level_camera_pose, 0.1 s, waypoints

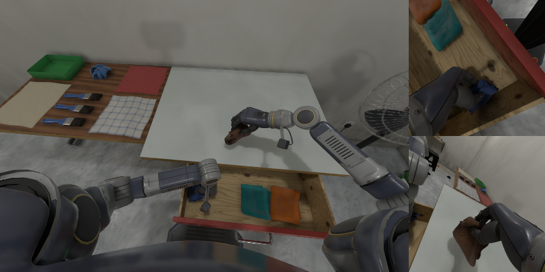R 132 500 352, -34 93 16, -84 -37 39, 3, tips 18 40 123, 22 59 126, 4 58 126, -12 53 122, -27 54 109. L -29 714 162, -63 77 5, -77 -63 7, 5, tips 20 -39 123, 22 -60 126, 4 -58 125, -13 -53 122, -27 -54 109. Base. Head 5 57. Camera 1432, 0 84 54, 100 0 0
R533625338466593516416463539003t500500500i500500500m500500500r500500500l500500500 L493679291437577505423437507005t500500500i500500500m500500500r500500500l500500500 B500500500 E500500

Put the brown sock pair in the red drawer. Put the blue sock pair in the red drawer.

R533625338466593516416463539000t499521491i498487494m501493496l500501500 L494681291437577506423437507000t499478491i499515494m500506497r500501500 E496500
